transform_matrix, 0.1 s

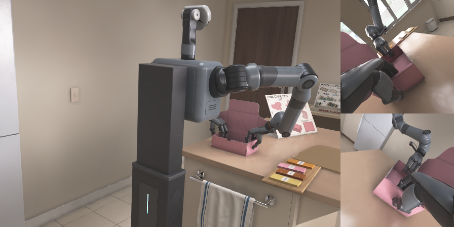R 501 -123 45, 1 18 -98, -3 98 18, 6, tips 18 38 121, 25 61 124, 6 61 123, -14 43 56. L 504 91 46, 3 -16 -99, -4 99 -16, 34, tips 16 -22 123, 26 -72 125, 6 -72 125, -13 -40 66. Base. Camera -1009 -811 557, 74 63 -22, 65 -75 5
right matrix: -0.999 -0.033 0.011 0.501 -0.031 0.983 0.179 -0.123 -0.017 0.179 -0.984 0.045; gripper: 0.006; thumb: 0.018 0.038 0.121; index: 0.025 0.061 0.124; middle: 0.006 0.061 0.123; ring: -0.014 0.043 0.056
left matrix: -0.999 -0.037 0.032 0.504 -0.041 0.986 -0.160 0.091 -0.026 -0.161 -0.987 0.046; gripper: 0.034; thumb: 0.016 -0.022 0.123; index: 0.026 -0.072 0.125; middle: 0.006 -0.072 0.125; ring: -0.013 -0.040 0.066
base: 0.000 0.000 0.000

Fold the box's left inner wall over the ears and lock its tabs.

right matrix: -1.000 -0.025 -0.018 0.500 -0.027 0.985 0.168 -0.126 0.014 0.168 -0.986 0.029; gripper: 0.000; thumb: 0.018 0.045 0.119; index: 0.025 0.058 0.122; middle: 0.006 0.058 0.122; ring: -0.013 0.042 0.057
left matrix: -0.999 -0.043 0.010 0.505 -0.044 0.988 -0.147 0.091 -0.003 -0.148 -0.989 0.050; gripper: 0.036; thumb: 0.016 -0.020 0.123; index: 0.026 -0.074 0.125; middle: 0.006 -0.074 0.125; ring: -0.013 -0.041 0.069
base: 0.000 0.000 -0.001
